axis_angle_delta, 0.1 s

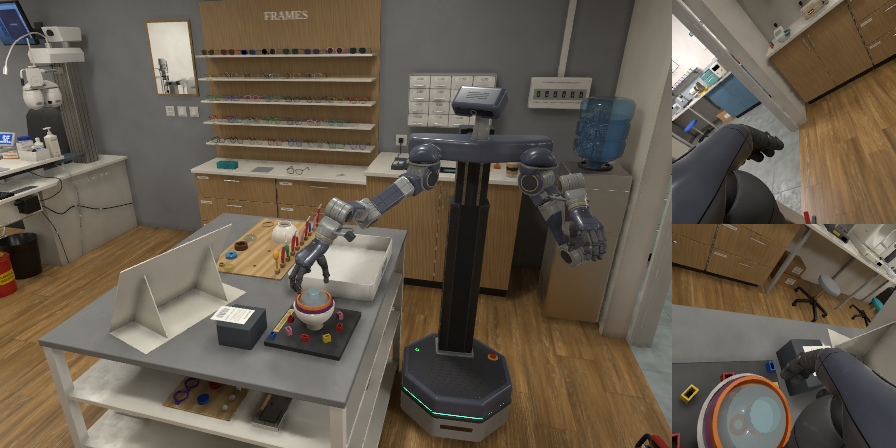R 648 -528 1007, -1 1 -100, 67 -74 -2, 83, tips 15 -2 124, 23 96 125, 6 96 125, -10 40 66, -22 39 60. L 416 289 1063, 22 3 -98, -96 -17 -22, 96, tips 15 12 123, 21 -106 124, 4 -106 125, -13 -107 122, -28 -104 102. Base. Camera 1805 -231 1688, -91 -17 -38, -18 98 -2

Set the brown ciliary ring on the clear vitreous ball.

right position: -1.8 -1.8 1.0; rotation: -0.03 0.03 1.00 0.5; gripper: 8.3; thumb: 0.0 0.0 0.0; index: 0.0 0.1 0.0; middle: 0.0 0.1 0.0; ring: 0.0 0.0 0.0; little: 0.0 0.0 0.0
left position: 0.0 0.0 0.0
base: 0.0 0.0 0.0
